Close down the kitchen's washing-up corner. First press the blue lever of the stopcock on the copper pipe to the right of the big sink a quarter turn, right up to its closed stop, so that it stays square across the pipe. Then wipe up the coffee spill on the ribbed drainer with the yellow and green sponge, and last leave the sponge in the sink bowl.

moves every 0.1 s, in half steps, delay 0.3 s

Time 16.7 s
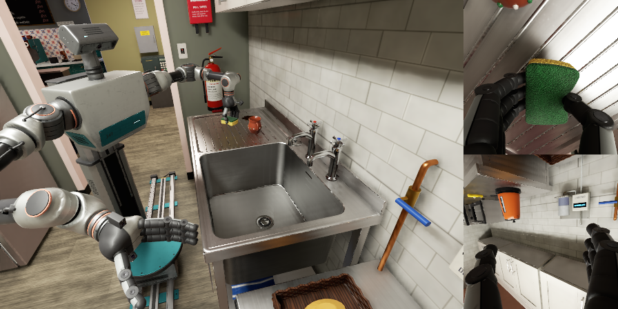C530 R464594319588517456544500590126t500424645i523574647m500574647r477574647e329579348 L493633594499600500441499419041t500535645i523477647m500477647r477478647e427569644

L543500548502462499500t500495500r500502500
L546500548502462499500
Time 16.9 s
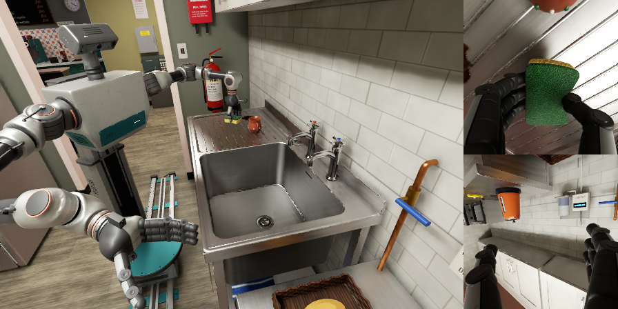C530 R464594319588517456544500590126t500424645i523574647m500574647r477574647e329579348 L498633599499600500454500411040t500534645i523477647m500477647r477478647e427569643

L546500548502464499500t500495499i500503499m500503499
L543500548500464497500
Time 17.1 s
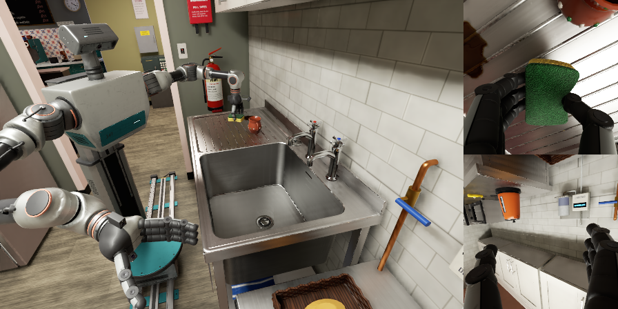C530 R464594319588517456544500590126t500424645i523574647m500574647r477574647e329579348 L504633606499600500471500404040t500535645i523477647m500477647r477477647e430568642

L543500548500462497500t500493499i500504499m500504499r500504499
L544500549502462499500t500492499
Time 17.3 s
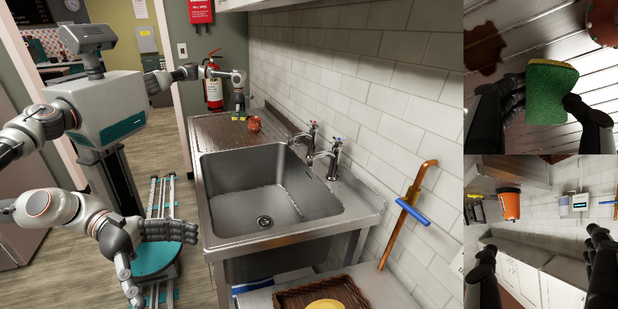C530 R464594319588517456544500590126t500424645i523574647m500574647r477574647e329579348 L509633611499600500485500401042t500536646i523476647m500477647r477476647e432567641

L539514543502468499500t500490499i500505499m500505499r500505499
L530538535502474499500
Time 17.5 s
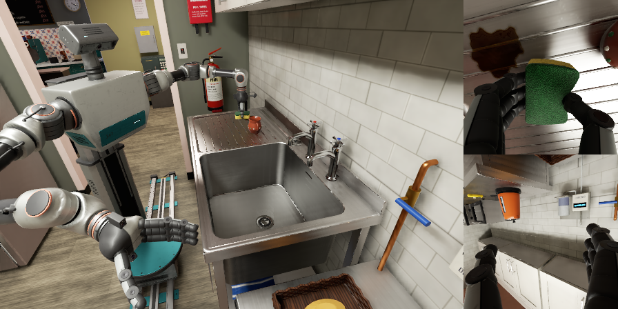C530 R464594319588517456544500590126t500424645i523574647m500574647r477574647e329579348 L512633615500600500495500400042t500536645i523476647m500476647r477476647e433567641

L520548522500484500500
L509542508500494500500t500492499
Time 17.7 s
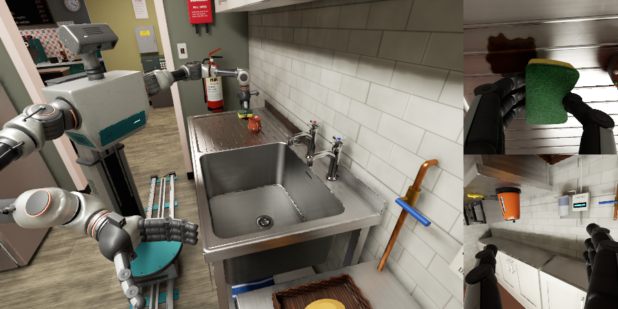C530 R464594319588517456544500590126t500424645i523574647m500574647r477574647e329579348 L518634622500600500512500401041t500535645i523476647m500476647r477477647e437566638

L500532503t500494499i500504499m500504499r500504499
L498524501t500495499i500503499m500503499r500503499
